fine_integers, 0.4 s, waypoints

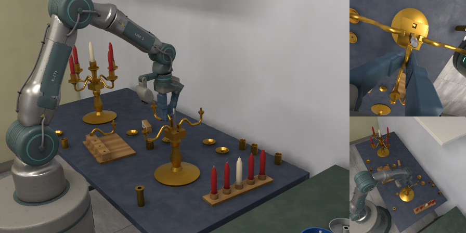R 542 -1 233, 1 0 -100, -100 4 0, 9. Base. Camera -338 -1149 841, 58 72 -39, 77 -64 -5
54190,-73,23331,-21735,22597,-14,915,0,0,0

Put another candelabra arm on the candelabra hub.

54198,-71,22237,-21718,22605,21,27,1,-18,-1
